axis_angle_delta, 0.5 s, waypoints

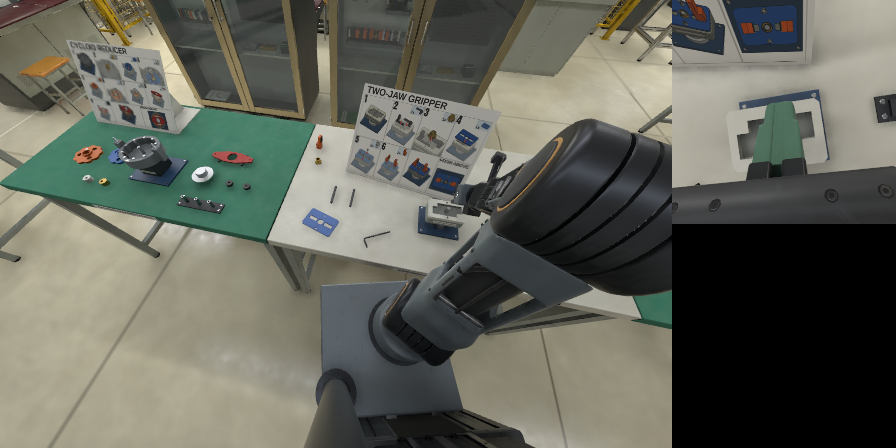R 387 -227 144, 62 -18 -76, -28 -96 0, 0. Base. Camera 7 163 661, 51 -3 -86, -5 -100 0

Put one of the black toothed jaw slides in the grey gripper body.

position: 0.6 -6.8 -1.2; rotation: 0.01 0.05 -1.00 19.7; gripper: 4.0
base: 0.0 0.0 0.0
